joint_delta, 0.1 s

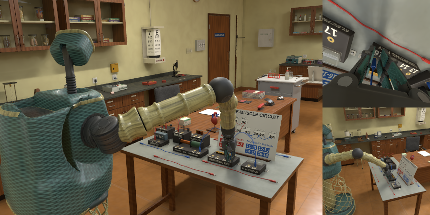R joints 114 35 29 86 -67 -33 20, 893 -346 58, 28 7 -96, -23 97 0, 18. Torso joints 680. Base. Camera -623 -1144 817, 72 65 -24, 66 -75 -4

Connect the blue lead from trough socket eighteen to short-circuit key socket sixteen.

R500501501500500500500505 B500500500
